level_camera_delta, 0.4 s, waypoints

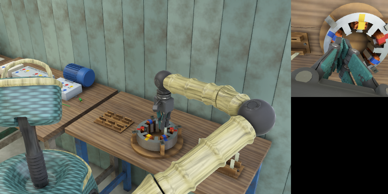R 76 862 1246, 1 100 0, -66 0 75, 1. Camera 1007, 0 50 87, 100 1 0

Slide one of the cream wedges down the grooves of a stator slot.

R500534500500500500499
